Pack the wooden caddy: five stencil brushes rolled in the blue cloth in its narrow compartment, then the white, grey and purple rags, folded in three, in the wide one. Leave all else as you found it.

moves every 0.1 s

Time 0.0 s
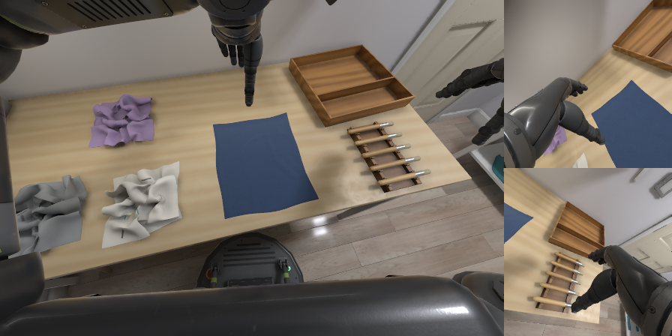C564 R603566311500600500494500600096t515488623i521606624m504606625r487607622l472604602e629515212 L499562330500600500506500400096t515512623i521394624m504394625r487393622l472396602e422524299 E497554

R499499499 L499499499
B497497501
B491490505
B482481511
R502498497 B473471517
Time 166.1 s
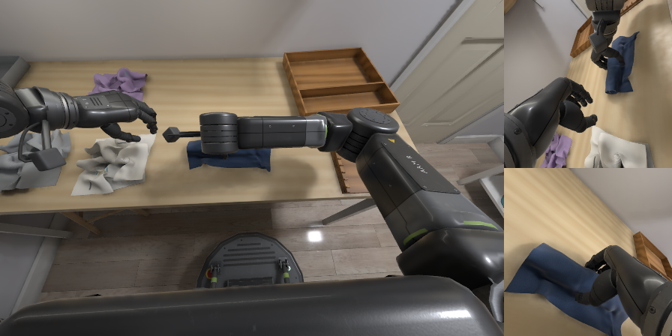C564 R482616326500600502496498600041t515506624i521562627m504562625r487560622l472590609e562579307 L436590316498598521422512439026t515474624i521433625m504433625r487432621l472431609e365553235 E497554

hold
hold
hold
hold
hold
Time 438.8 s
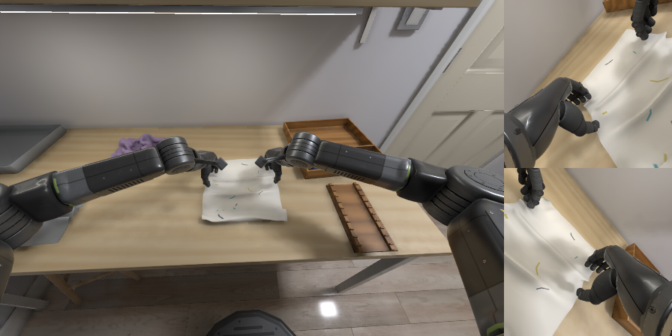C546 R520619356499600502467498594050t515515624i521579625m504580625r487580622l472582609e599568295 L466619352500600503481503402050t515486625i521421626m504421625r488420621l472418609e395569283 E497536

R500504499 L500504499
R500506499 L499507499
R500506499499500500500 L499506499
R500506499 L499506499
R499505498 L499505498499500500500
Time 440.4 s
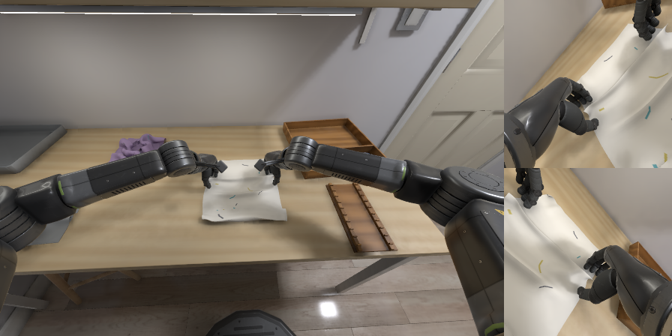C546 R520623356499600501467499594039t515518624i521571625m504572625r487571622l472574609e599569296 L466623352500600501481501402038t515481625i521430626m504427626r488428622l472425609e395570283 E497536

Rt500505500i500495500m500495500r500494500l500495500 Lt500495500i500506500m500506500r500505500l500505500
Ri500495500m500495500r500494500l500495500 Lt500495500i500506500m500506500r500505500l500505500
Rt500505500i500495500m500495500r500494500l500495500 Lt501494500i500506500m500505500r500505500l500505500
Rt501505500i500495500m500495500r500494500l500495500 Lt501494500i500506500m500506500r500505500l500505500
Rt501505500i500495500m500495500r500494500l500495500 Lt501493500i500507500m500506500r500505500l500505500
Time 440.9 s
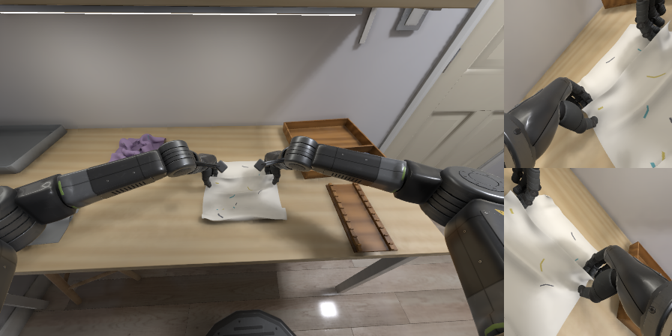C546 R520623356499600501467499594027t514521624i521563626m504564625r487562622l472566609e599569296 L466623352500600501481501402024t515477625i521439626m504436626r488436622l472432609e395570283 E497536

Rt501505500i500494500m500495500r500494500l500495500 Lt500493500i500507500m500506500r500505500l500505500
Rt500506500i500494500m500495500r500494500l500495500 Lt500493499i500507499m500506499r500505500l500506500
Rt500506500i500494500m500495500r500494500l501495500 Lt500493500i499508499m500506500r500505500l500506500
Rt500506500i500494500m500495500r500494500l501495500 Lt501493500i499507499m500505500r500505500l501506500
Rt500507500i500494500m500495500r501494499l500495500 Li500506499m500505500r500505500l501506500
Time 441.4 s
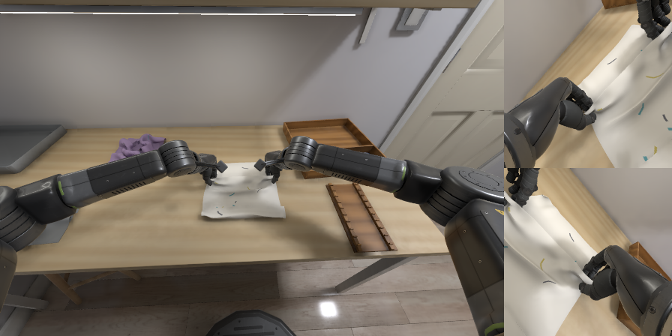C546 R520623356499600501467499594014t515527625i521555626m504557626r487552622l473558609e599569296 L466623352501600502481502402007t514469625i521448626m504445626r488444622l472441609e395570283 E497536

Rt500507500i500493499m500494500r501495499l500495500 Lt501492499i500505498m500506499r500505500l500506500
Rt501507500i499493498m500494500l500495500 Lt501497499m500506500r500505500l500506500
Rt501507500m500494500l500495500 Lm500506500r500505500l500506500
Rm500494499l500496500 Lt501493498i499502499m500501499r500505500
Rt501509498i500497499m500498499 Lt501488498i499504499m500500499
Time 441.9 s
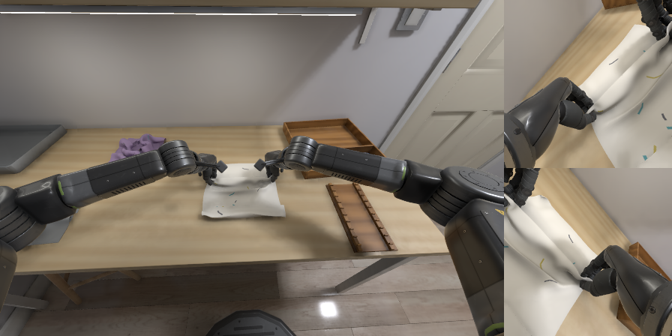C546 R520623356499600501467498594003t514532626i521549625m504550626r488547621l472550609e599569296 L466623353501600502481502402003t515468625i521450625m504451626r488451622l472450610e395570283 E497536

Rt501514496i500494498m501496498 Lt501484496i499506498m500500498
Rt502516495i499492497
Lt501487496i499508497m500503499
Rm500495498
hold
L499502499
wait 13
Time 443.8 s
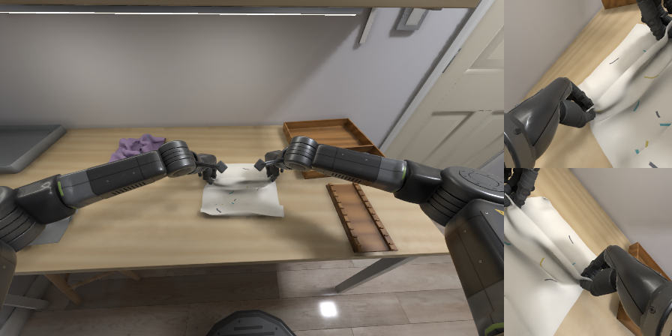C546 R520623356499600502467498594000t514534625i521548625m504549626r488547621l472549609e599569296 L466623352501600502481502402000t515464625i521449626m503450626r488453622l472451610e395570283 E497536

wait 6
R502496499 L500496499501500501500
R502490499501500499500 L500489499
R501481499502500500500 L500481499502500501500e499489502
R501476498503500500500 L501476499502500500500
R501473499504500500500 L501474498504500500500
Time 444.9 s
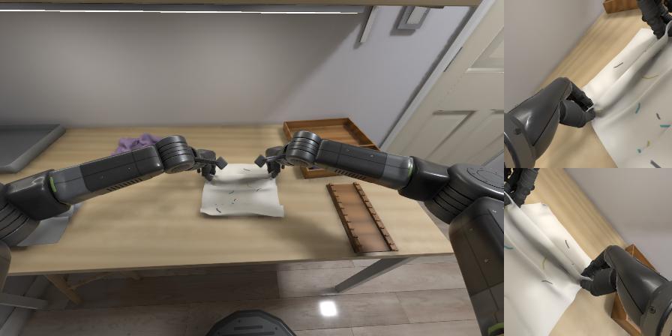C546 R520617356499600504467496594000t514534625i521548625m504549626r488547621l472549609e600566295 L466617352500600504481504402000t514464625i521449626m503450626r488453622l472451610e395567282 E497536

R501474499506499500500 L501475499506500501500
R501474500507499500500 L500475499508500501500
R501474500508499501500e505490498 L501475500507500501500
R501475500508500501500e505490498 L501475500507500501500
R501476500508500501500e504491498 L501475500507500501500
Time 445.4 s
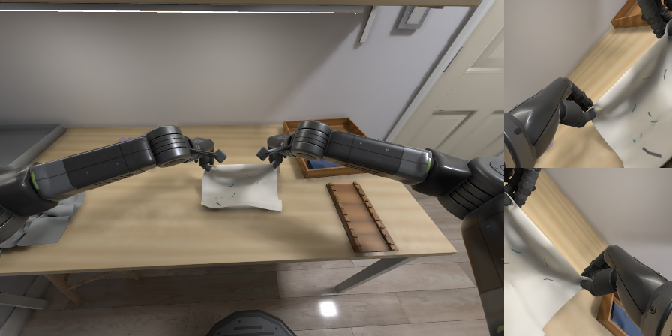C546 R520606356499599514466487593000t514534625i521548625m504548626r488547621l472549609e602562294 L466606352499599514481513403000t514464625i521449626m503450626r488453622l472451610e393563282 E497536

R501475500508499500500 L500475499508500500500
R501475500507499500500 L500475499508500500500
R501474500507499500500 L500475499508500501500
R502474501508500501500 L501475499507500501500
R502475501508499501500 L501475500507500501500e499490500
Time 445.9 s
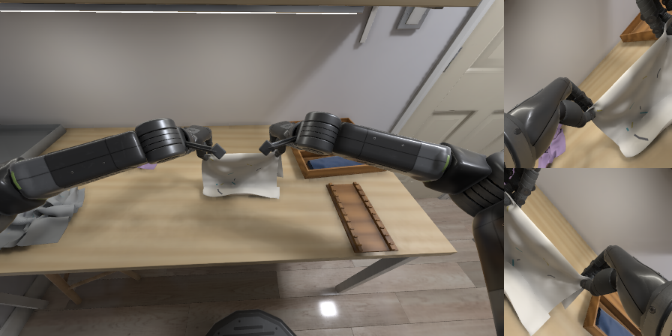C546 R521594358498596526465475590000t514534625i521548625m504548626r488547621l472549609e605558293 L467594353497596527481526405000t514464625i521449626m503450626r488453622l472451610e392560281 E497536

R501476500508499500500 L501475500507500501500e499490500
R501475501508499500500 L501476500508500501500e500491500
R501475501508500500500 L501476500508500500500
R502475503507500501500 L501476501508500500500
R502477505507499501500 L500476503507500501500
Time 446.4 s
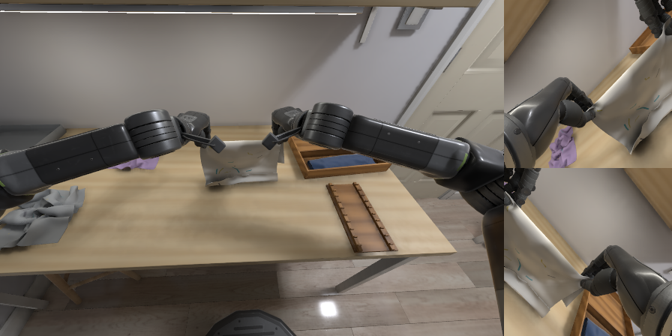C546 R521582359497592539465462586000t514534625i521548625m504548626r488547621l472549609e606556292 L467582354497592539481537409000t514464625i521449626m503450626r488453622l472451610e391556281 E497536

R502478507507499501500 L501477505507499501500
R502478509508499501500 L501477507507499501500
R502478510508499501500e501493499 L502478508508499501500
R502479511508499501500 L501478510508499501500
R502479512507499500500 L501479510508499501500
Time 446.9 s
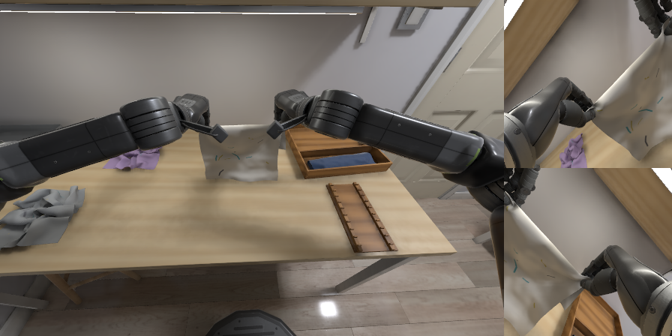C546 R522570365494586551464450579000t514534625i521548625m504548626r488547621l472549609e607553291 L468571358494586551481549415000t514464625i521449626m503450626r488453622l472451610e393553283 E497536

R501479512507499500500 L501479510508499501500e505493504
R501479512507499501500 L502479510508499501500e505492504
R502480512508499501500 L502479510507498501500
R502479512508499501500 L502478510508499500500
R502480511508499501500 L501480509507499501500
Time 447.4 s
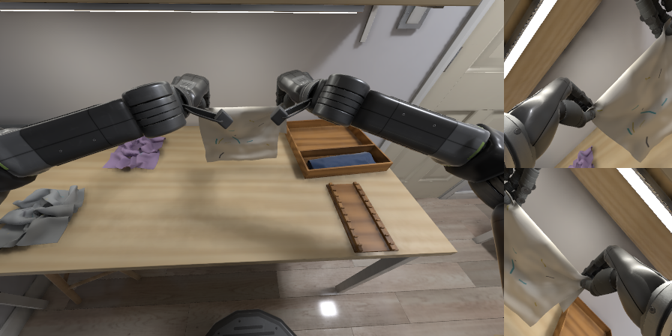C546 R522561371493580560463442573000t514534625i521548625m504548626r488547621l472549609e606552292 L469561364492580560482558420000t514464625i521449626m503450626r488453622l472451610e396550284 E497536

R501482510506499501500 L501482508507499501500
R501486508505499500500 L501485507505499501500
R501491504503499500500 L500491504503500500500
Lm501503498
hold
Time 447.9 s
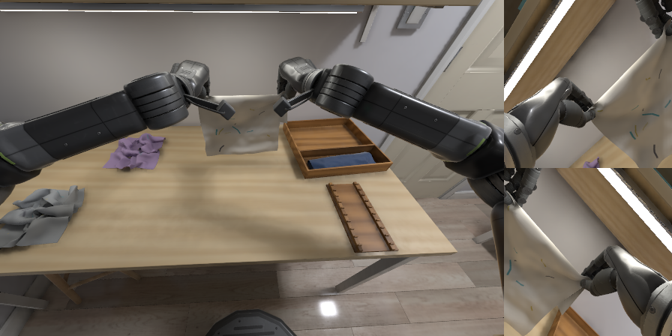C546 R523554375491574566463436567000t514534625i521548625m504548626r488547621l472549609e606551292 L469554368491575566482564425000t514464625i521449626m503450626r488453622l472451610e397549285 E497536

hold
hold
hold
hold
R500499499
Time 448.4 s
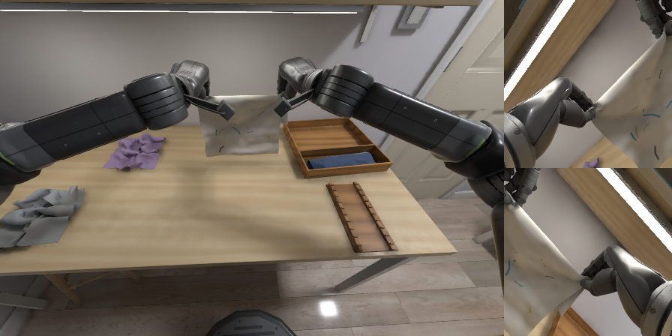C546 R523554375491574566463436567000t514534625i521548625m504548626r488547621l472549609e606551292 L469554368491574566482564425000t514464625i521449626m504449625r488453622l472451610e397549285 E497536

hold
hold
hold
hold
hold
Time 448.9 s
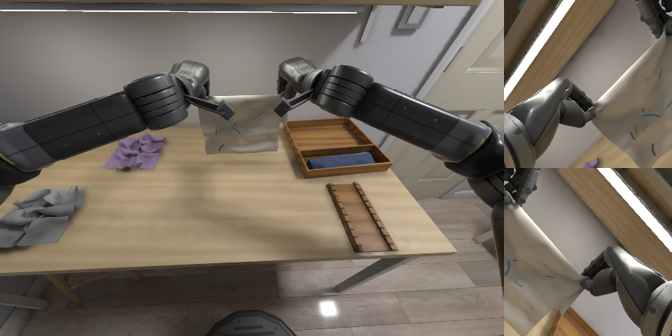C546 R523555375491574566463436567000t514534625i521548625m504548626r488547621l472549609e606551292 L469554368491574566482564425000t514464625i521449626m504449625r488453622l472451610e397549285 E497536

hold
hold
hold
hold
hold
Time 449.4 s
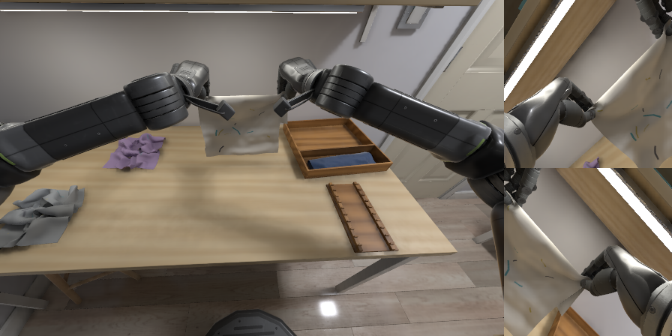C546 R523555375491574566463436567000t514534625i521548625m504548626r488547621l472549609e606551292 L469554368491574566482564425000t514464625i521449626m504449625r488453622l472451610e397549285 E497536

hold
hold
hold
hold
hold
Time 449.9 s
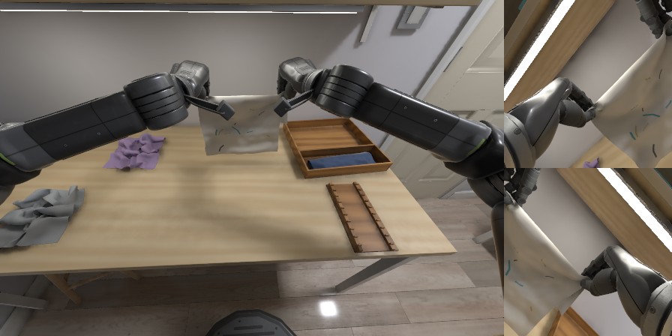C546 R523555375491574566463436567000t514534625i521548625m504548626r488547621l472549609e606551292 L469554368491574566482564425000t514464625i521449626m504449625r488453622l472451610e397549285 E497536

B501497500
B502489500
L501499499 B503478500
B505468500
B507458500
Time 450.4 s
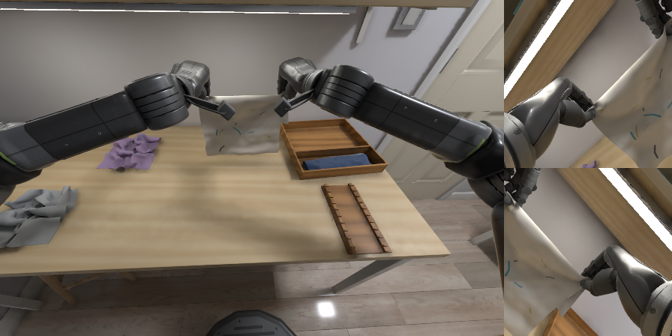C546 R523554375491574566463436567000t514534625i521548625m504548626r488547621l472549609e610551292 L469555368491574566482564425000t514464625i521449626m504449625r488453622l472451610e401549286 E497536

B509449500
B509443500
B510437500
B511433500
B512431500
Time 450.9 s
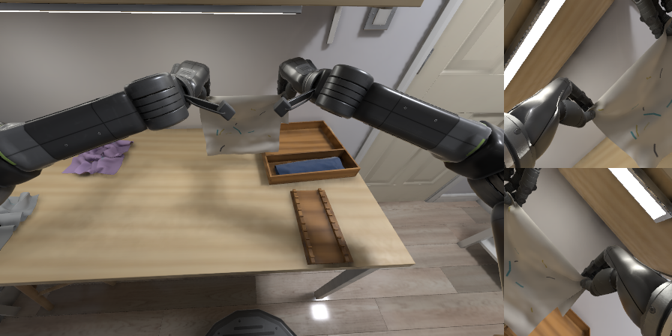C546 R523554375491574566463436567000t514534625i521548625m504548626r488547621l472549609e606551292 L469554368491574566482564425000t514464625i521449626m504449625r488453622l472451610e398549286 E497536

B511431500
B511431500
B511434500
B510438499
B509444499
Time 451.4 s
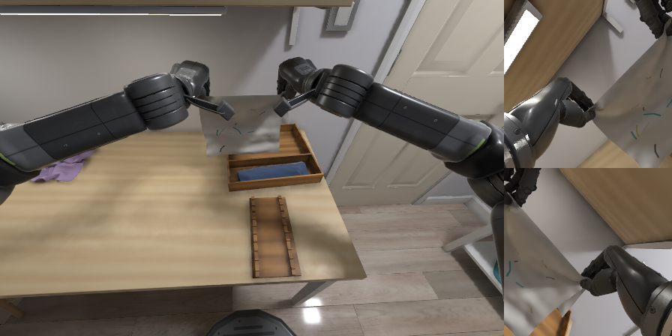C546 R523555375490574566463436567000t514534625i521548625m504548626r488547621l472549609e605551292 L469554367491574566482564425000t514464625i521449626m504449625r488453622l472451610e397549285 E497536

B508451500
B507461500
B505470500
B503479500
hold
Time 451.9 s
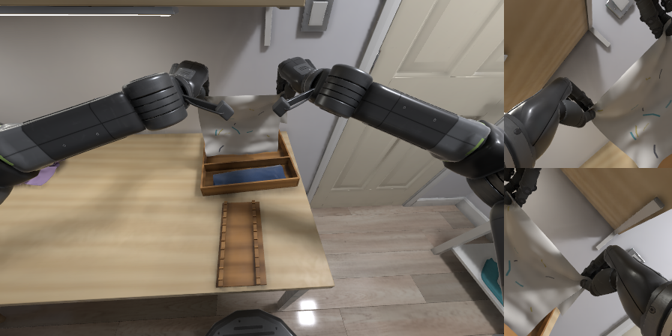C547 R522555375490574566463436567000t514534625i521548625m504548626r488547621l472549609e605551292 L468554367491574566482564425000t514464625i521449626m504449625r488453622l472451610e396549285 E497536

hold
hold
hold
hold
hold
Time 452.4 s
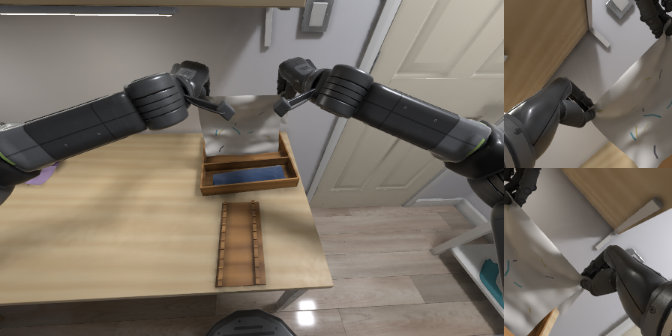C546 R523554375491574566463436567000t514534625i521548625m504548626r488547621l472549609e606551292 L469554368491574566482564425000t514464625i521449626m504449625r488453622l472451610e398549285 E497536

hold
hold
hold
hold
L500499499
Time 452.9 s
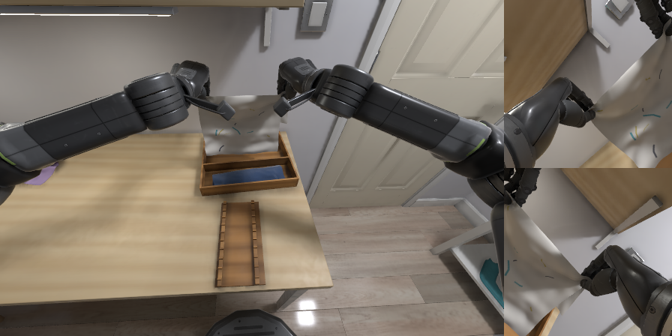C546 R523555375491574566463436567000t514534625i521548625m504548626r488547621l472549609e606551292 L469554367491574566482564425000t514464625i521449626m504449625r488453622l472451610e397549285 E497536

hold
hold
hold
hold
hold
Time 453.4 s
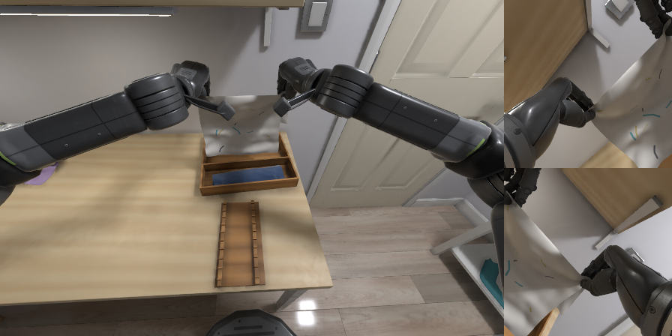C546 R523555375491574566463436567000t514534625i521548625m504548626r488547621l472549609e606551292 L469554368491574566482564425000t514464625i521449626m504449625r488453622l472451610e397549285 E497536

R500503501499500500500 L500504500
R500508504 L500509502499500500500
R501512505498500499500 L500513504498500500500
R501512505498500499500 L500513504498500499500
R501511503498500499500 L500513503498500499500
